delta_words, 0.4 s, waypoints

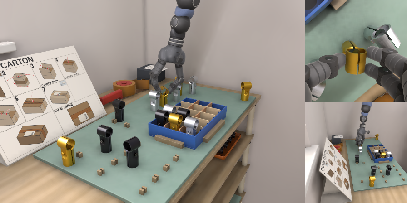R 44 380 1080, -23 97 -7, -94 -24 -24, 28, tips 0 -26 176, 15 25 178, -15 24 178. Base. Camera 470, 0 38 93, 100 1 0

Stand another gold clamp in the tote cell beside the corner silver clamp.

R right 2 up 43 near 7 ccw 1 close 15t500513495i500491497m500490497
